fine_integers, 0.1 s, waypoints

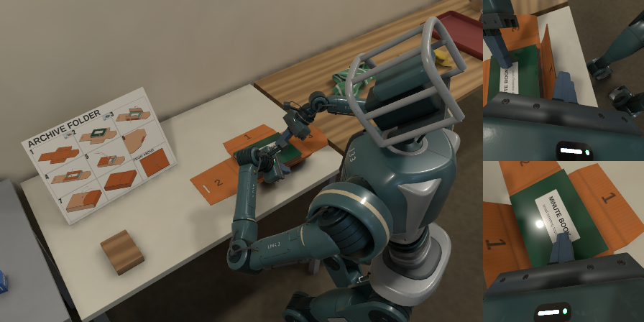R 479 -196 39, 39 55 -74, 82 -57 2, 0. L 372 -71 65, -24 -67 -70, -73 60 -33, 0. Base. Camera -117 800 1098, 44 -56 -70, -81 -59 -3
47861,-19621,3924,-23578,-12396,-9229,0,37165,-7145,6501,9199,-23257,7926,0,0,0,0

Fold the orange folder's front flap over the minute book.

47728,-19778,1807,-23715,-12543,-8612,0,42520,-8773,7478,9258,-23380,7858,0,21,-30,7
